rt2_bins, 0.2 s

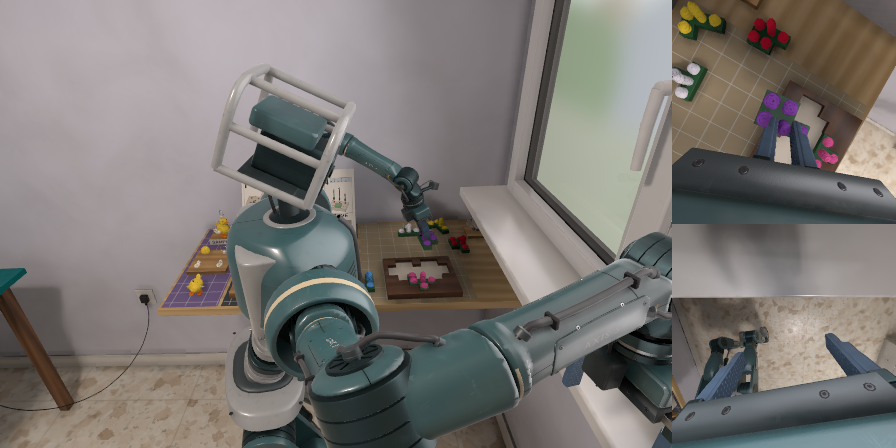R 353 -454 354, 0 0 -100, 0 -100 0, 110. L 467 366 132, 34 3 -94, 7 -100 -1, 18. Base. Camera 7 -697 799, 14 87 -48, 98 -19 -6

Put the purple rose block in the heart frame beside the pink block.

0 128 128 128 128 128 128 0 136 93 115 129 127 113 223 128 128 128
